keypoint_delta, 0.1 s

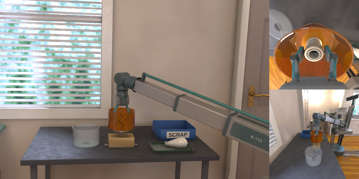R -61 412 1652, 0 100 0, 96 0 29, 63. Base. Camera 561, 0 15 99, 100 -3 0

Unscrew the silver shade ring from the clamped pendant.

R500502500503500556497500444 B500500500
